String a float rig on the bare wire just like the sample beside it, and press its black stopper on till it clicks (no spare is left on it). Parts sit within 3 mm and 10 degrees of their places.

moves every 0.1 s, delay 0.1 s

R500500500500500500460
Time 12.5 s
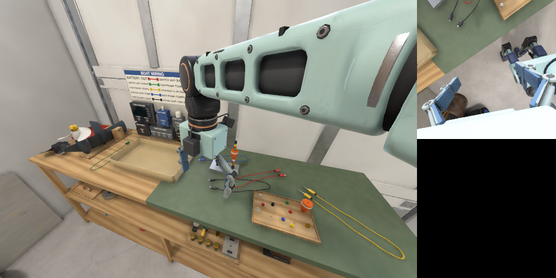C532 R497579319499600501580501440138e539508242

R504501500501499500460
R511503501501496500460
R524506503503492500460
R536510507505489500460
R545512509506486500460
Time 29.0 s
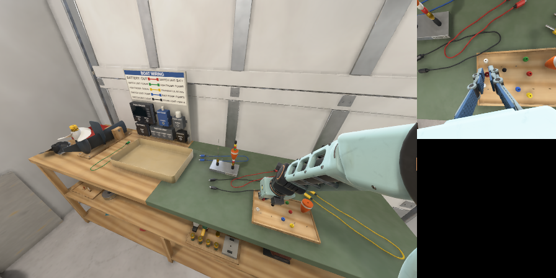C532 R562635350505589545599500489014e543511257

R472471530500497500500e485502503
R471472532500497500500
R469472533500496500500
R470473532501496500500
R469473532501497500500
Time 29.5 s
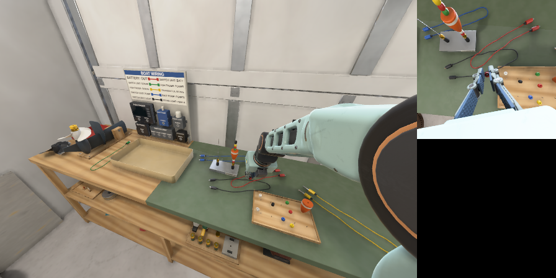C532 R547618366502590544600500495014e535512259

R469473533501497500500
R469473533501496500500
R470473532501496500500
R470473532501497500500
R470474533501497500500
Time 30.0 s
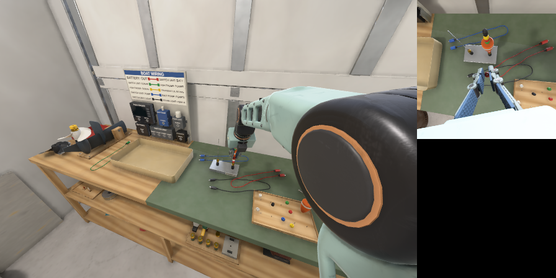C532 R528601385500589545600499502014e528518270

R472477537501496500500
R476481541501497501500
R483489543501498501500
R487495542
R493499532
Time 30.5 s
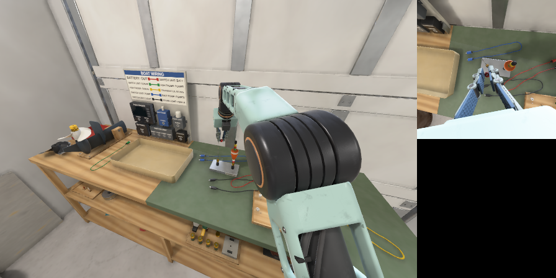C532 R516591404497590544600500507014e524529285

R497500520501500500500
hold
R500499503
hold
R500500500
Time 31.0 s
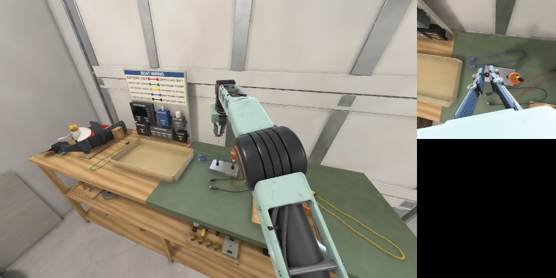C532 R514591414497589545600500507014e524538295

hold
R501504500
R501508500
R500510500
R500509500e496501499
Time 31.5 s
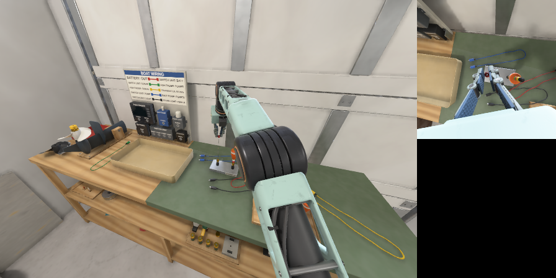C532 R514593414497589545600500507014e524538295

R500511500e496501499
R500514500e498500499
R500522500e498500499
R500530500e497501500
R500535500e496503501
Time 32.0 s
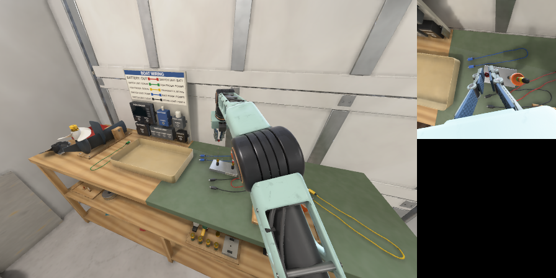C532 R514601414497589545600500507014e523538295

R500535500e497504502
R500535500e497505503
R501536500e497506504
R500534499e498507505
R500529499e498507505
